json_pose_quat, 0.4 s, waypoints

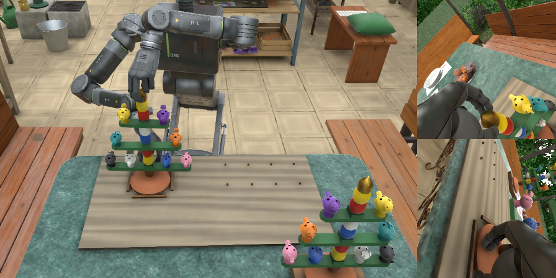R 509 -62 46, 49 -15 -86, 33 94 2, 40, tips 14 19 124, 23 74 125, 6 75 125, -10 40 66, -21 39 60. L 580 -33 384, 0 0 -100, -99 17 1, 24, tips 17 -27 124, 23 -67 125, 6 -66 125, -10 -40 64, -21 -39 57. Base. Camera 1520 297 999, -77 -10 -63, -14 99 2
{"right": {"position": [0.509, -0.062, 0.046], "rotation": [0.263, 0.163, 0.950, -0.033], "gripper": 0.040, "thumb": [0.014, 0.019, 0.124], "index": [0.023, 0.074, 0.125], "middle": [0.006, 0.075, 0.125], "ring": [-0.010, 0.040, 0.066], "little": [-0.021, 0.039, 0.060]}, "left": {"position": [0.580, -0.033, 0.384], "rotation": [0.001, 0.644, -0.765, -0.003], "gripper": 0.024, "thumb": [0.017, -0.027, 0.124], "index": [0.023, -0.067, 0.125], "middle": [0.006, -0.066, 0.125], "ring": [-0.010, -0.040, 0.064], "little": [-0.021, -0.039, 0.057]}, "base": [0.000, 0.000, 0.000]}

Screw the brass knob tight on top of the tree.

{"right": {"position": [0.511, -0.065, 0.038], "rotation": [0.256, 0.164, 0.952, -0.043], "gripper": 0.045, "index": [0.024, 0.074, 0.125], "middle": [0.007, 0.085, 0.129], "little": [-0.021, 0.040, 0.059]}, "left": {"position": [0.582, -0.032, 0.383], "rotation": [0.001, 0.277, -0.961, -0.003], "gripper": 0.009, "thumb": [0.017, -0.048, 0.118], "index": [0.022, -0.056, 0.122], "middle": [0.006, -0.056, 0.122], "ring": [-0.010, -0.040, 0.059], "little": [-0.020, -0.040, 0.055]}}
